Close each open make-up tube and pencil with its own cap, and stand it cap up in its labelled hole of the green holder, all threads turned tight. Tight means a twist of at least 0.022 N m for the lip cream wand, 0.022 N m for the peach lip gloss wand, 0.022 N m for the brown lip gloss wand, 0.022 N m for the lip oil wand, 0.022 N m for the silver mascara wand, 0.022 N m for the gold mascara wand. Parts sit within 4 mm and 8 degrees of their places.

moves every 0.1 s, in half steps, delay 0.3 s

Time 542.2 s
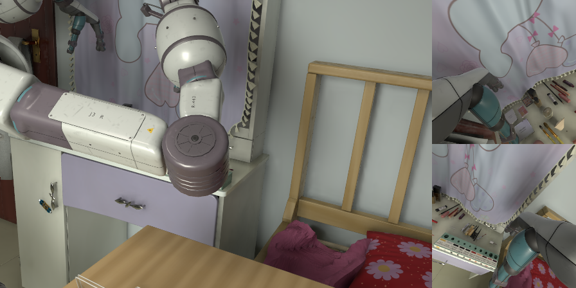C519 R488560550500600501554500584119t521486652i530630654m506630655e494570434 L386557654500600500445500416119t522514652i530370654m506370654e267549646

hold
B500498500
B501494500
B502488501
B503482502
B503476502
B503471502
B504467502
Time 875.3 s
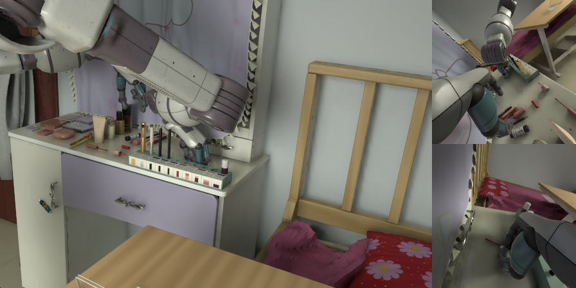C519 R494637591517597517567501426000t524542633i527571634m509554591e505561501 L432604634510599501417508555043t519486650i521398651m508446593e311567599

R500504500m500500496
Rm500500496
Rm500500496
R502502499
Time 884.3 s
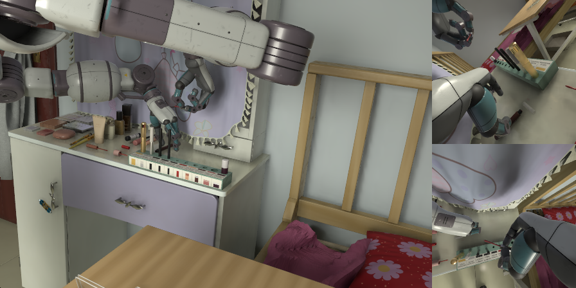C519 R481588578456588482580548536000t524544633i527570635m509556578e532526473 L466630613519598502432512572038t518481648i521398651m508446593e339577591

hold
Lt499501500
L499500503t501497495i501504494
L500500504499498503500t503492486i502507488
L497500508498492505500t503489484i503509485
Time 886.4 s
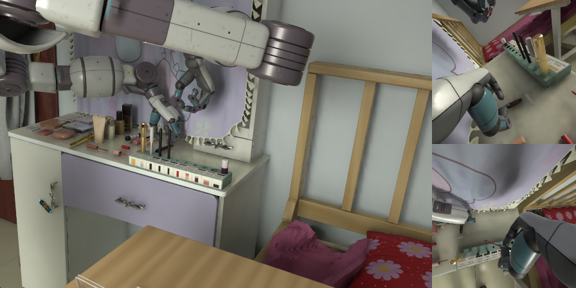C519 R481588578456588482580548536000t524544633i527570635m509556578e532526473 L463632622499600500414499550010t524464633i526422635m509446593e341573594

L500500500m500500501
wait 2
L500502500
L500504500
L500506500
L500508500
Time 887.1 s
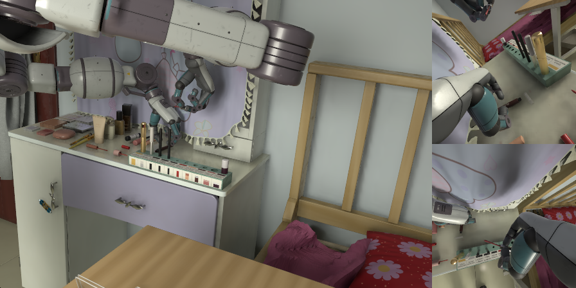C519 R480588578456588482580548536000t524544633i527570635m509556578e532526473 L463633622499600500414499550009t524463633i526421635m508446593e341574594

L500510500
L500510500
L500510500
L500510500
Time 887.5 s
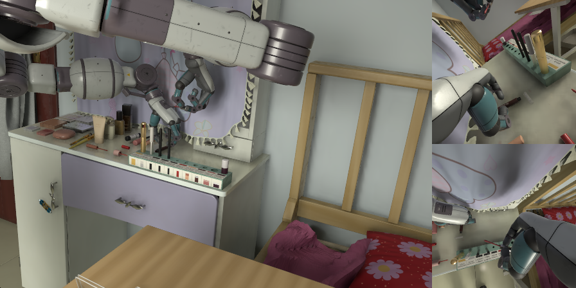C519 R481588578456588482580548536000t524544633i527570635m509556578e532526473 L463633622499600500414499550009t524463633i526421635m508446593e341574594

L500510500
L500508500
L502508499
L500508500
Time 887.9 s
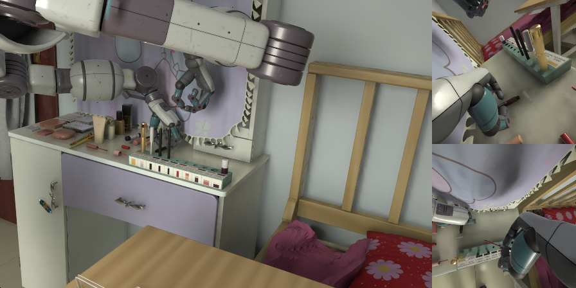C519 R481588578456588482580548536000t524544633i527570635m509556578e532526473 L462636622499600500414499550009t524463633i526421635m508446593e341575593

L500506500
L500506500
L500504500
hold
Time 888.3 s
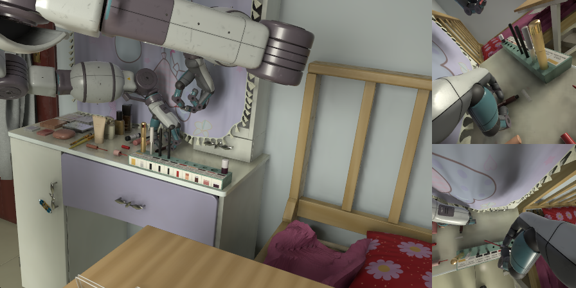C519 R481588578456588482580548536000t524544633i527570635m509556578e532526473 L463638622499600500414499550009t524463633i526421635m508446593e342575593

hold
hold
Lt500498500i500502500
Lt500495500i500504500
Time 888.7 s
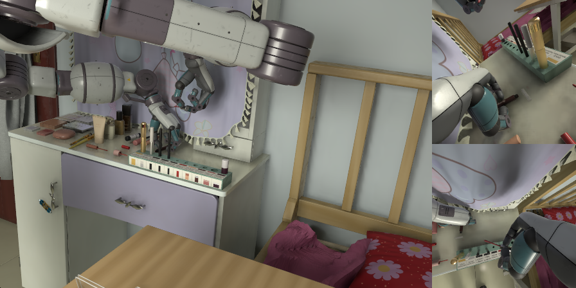C519 R481588578456588482580548536000t524544633i527570635m509556578e532526473 L463638622499600500414499550009t524463633i526421635m508446593e342575593

Li500504500
Lt500496500i500504500
Lt500497500i500504500
Li500504500
Lt500497500i500504501
L500502500t500500499i500501499
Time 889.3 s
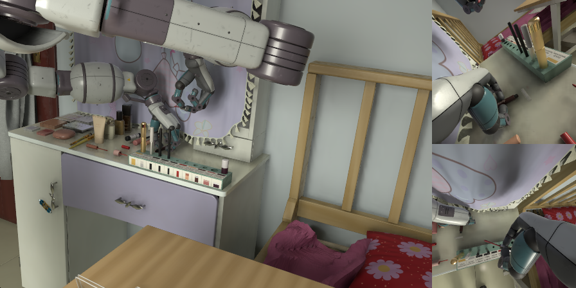C519 R480588578456588482580548536000t524544633i527570635m509556578e532526473 L463638622499600500414499550002t524458633i527425635m508446593e342575593

Lt501497498i501503498m500500497
L500504500t501494496i501506496m500501496
hold
Lt501492497i501507498m500500496
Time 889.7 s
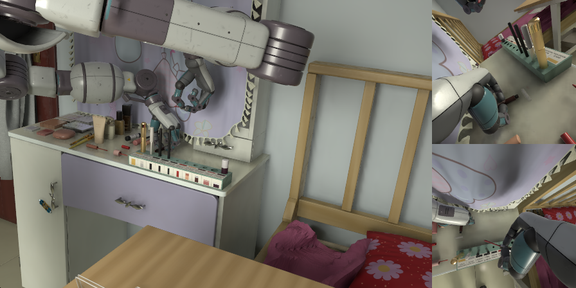C519 R480588578456588482580548536000t524544633i527570635m509556578e532526473 L463638622499600500414499550000t524457634i527428636m508446593e342575593

L500502500i501506498m500500496
Lm500500496
L500504500i501506497m500500496
Lm500500496
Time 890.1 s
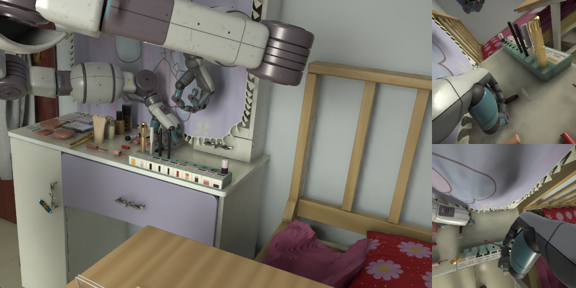C519 R480588578456588482580548536000t524544633i527570635m509556578e532526473 L463639622499600500414499550000t524456632i527429634m508446589e342575593

hold
Lm500500496
hold
hold
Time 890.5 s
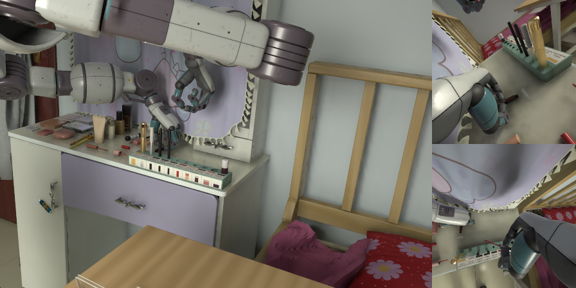C519 R480588578456588482580548536000t524544633i527570635m509556578e532526473 L463639622499600500414499550000t524456632i527430634m508446583e342575593

R496500502503500497500 L500496500500498500500m500498499
R490498502505502491500 L500486500501498497500
R482496504507504482500 L497468499501494493500
R475494507508506474500 L495454498503488488500
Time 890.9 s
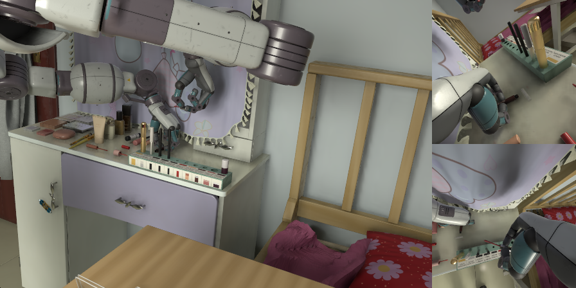C519 R480588578456588482580548536000t524544633i527570635m509556578e532526473 L463639622499600500414500550000t524456632i527430634m508446580e342575593

R465494509512506468500 L491452495504480481500
R460496509515508465500 L490458493504476474500
R462500513515508465500 L490464493504474470500
R463500516514508468500e477502563 L492468492504472470500
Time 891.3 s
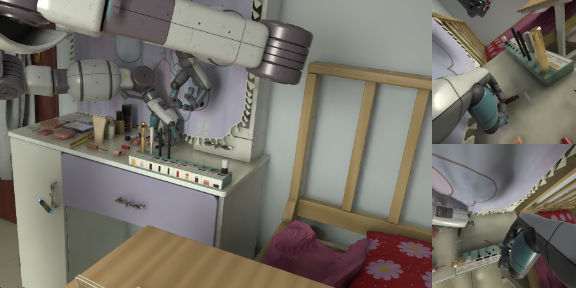C519 R479587578463592486585540536000t524544633i527570635m509556578e531526475 L463634622502600501412502548000t524455632i527429634m508444579e337575593

R467502524512506473500e475502562 L490470493501472469500
R472502526509504481500e476502554 L490470493501474469500
R483504521504502489500 L490470493499474468500
R492506512 L491472489499474468500
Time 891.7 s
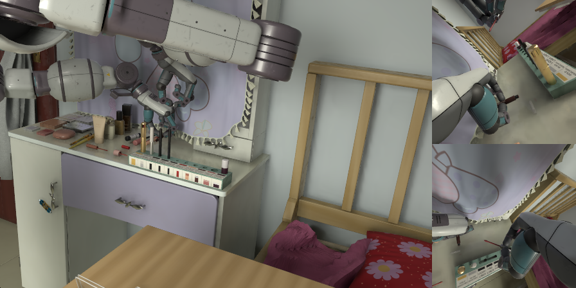C519 R472587581485599497593515534000t524544633i527570635m509556578e528527485 L462626621519598506407516533000t524455632i527429634m508444579e322581589

R498502505 L491470491498474466500
L491470491496476467500
L490472493494476468500
L491472495494476466500
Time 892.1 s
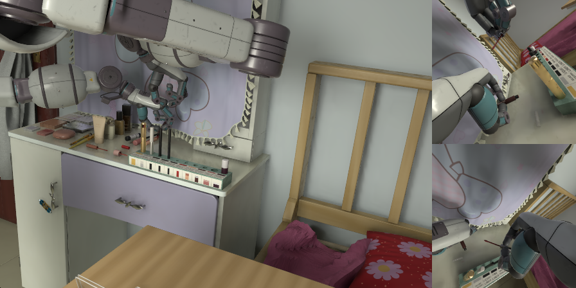C519 R468587586497600503595502532000t524544633i527570635m509556578e524528493 L461620619537592511408535515000t524455632i527429634m508444579e311588581

L492474492494478466500
L494474492494478466500e494554417
L494474492491478465500e506560405
L494474492489480465500e511554407
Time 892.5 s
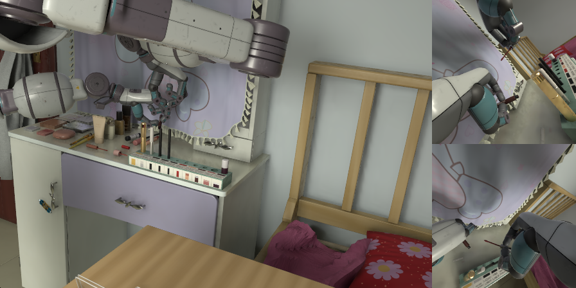C519 R468587586497600503595502532000t524544633i527570635m509556578e524528493 L460612618557581517418558497000t524455632i527429634m508444579e304596569

R500500500 L492474492489482465500e515548410
L492472492488482464500e512536424
L493478490486482464500e498522451
L497474493486484464500e479500492
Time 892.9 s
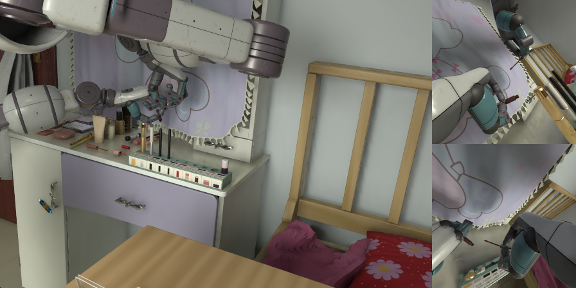C519 R468588586496600503595503532000t524544633i527570635m509556578e524528493 L459606616571567521436574482000t524455632i527429634m508444579e304607552

L497476493487486466500e465480529
L496478495489490470500e460468548
L497486497490492478500e468470547
L498490495494496485500e481480532
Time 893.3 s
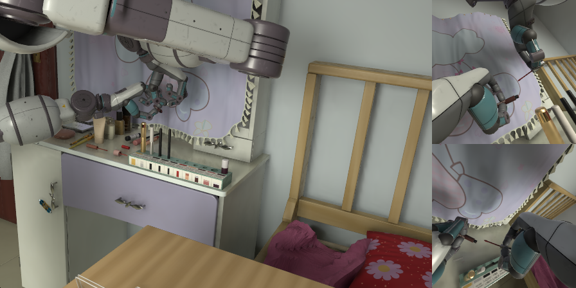C519 R468587586497600503595502532000t524544633i527570635m509556578e524528494 L458599615583550525458585468000t524455632i527429634m508444579e303611542

L498496496497498493500e493492514
hold
hold
hold
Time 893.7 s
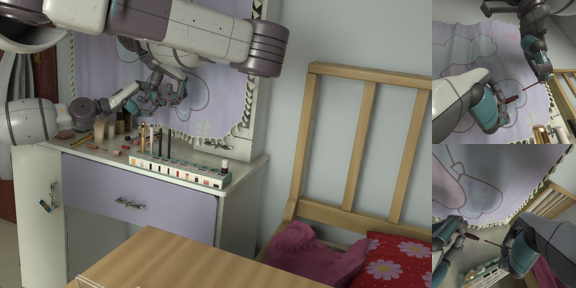C519 R468588586497600502595502532000t524544633i527570635m509556578e524528494 L457595614588538527475588460000t524455632i527429634m508444579e298606550

R500502500
R499504503
R499506507500498500500
R498508510
R498508510500498500500
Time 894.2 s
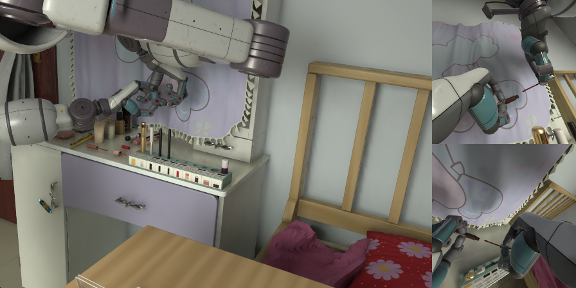C519 R468588586497600503595502532000t524544633i527570635m509556578e524528493 L457595614589537527476588460000t524455632i527429634m508444579e297606550

R497506508
R498502505
Rt503508496
hold
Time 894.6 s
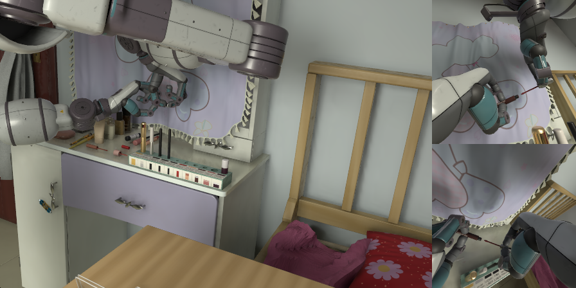C519 R468589588497600502594502533000t524544633i527570635m509556578e523528494 L457595614589537527476588460000t524455632i527429634m508444579e297606550

hold
hold
R499500503
R496502506
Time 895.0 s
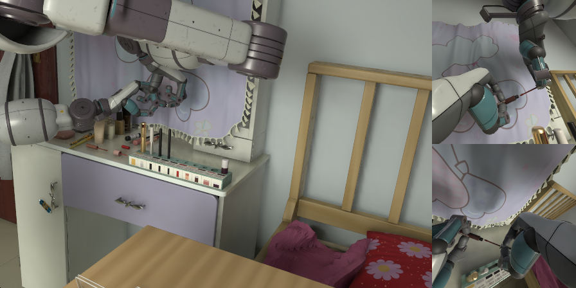C519 R467589588497600502594502533000t525543633i527570635m509556578e523529495 L457595614589537527476588460000t524455632i527429634m508444579e297606550

R495502509
R496504511
R497502512
R501500497 L500500500
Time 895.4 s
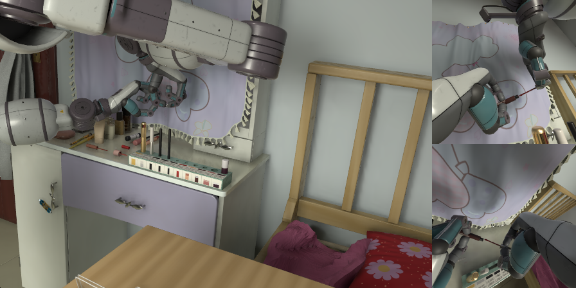C519 R467589589497600502594502533000t525543633i527570635m509556578e523529495 L457595614589537527476588460000t524455632i527429634m508444579e297606550

L500500500
hold
hold
hold
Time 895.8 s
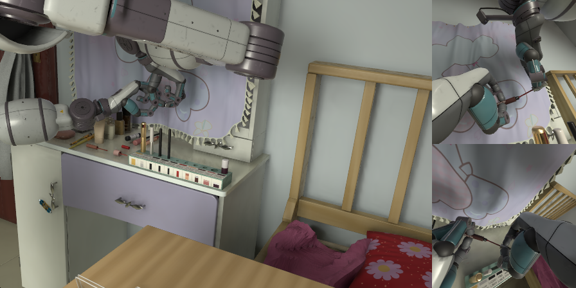C519 R466590591496600502594503533000t526544633i527570635m509556578e522529497 L457595614589537527476588460000t524455632i527429634m508444579e297606550

hold
R501498497
R502498495
R503498492
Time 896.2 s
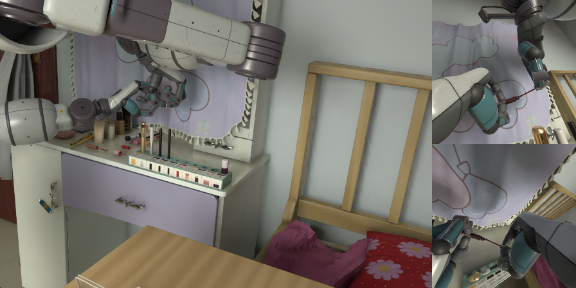C519 R467590589497600502594502533000t526544633i527570635m509556578e522529496 L457595614589537527476588460000t524455632i527429634m508444579e297606550

R503500492
hold
hold
hold
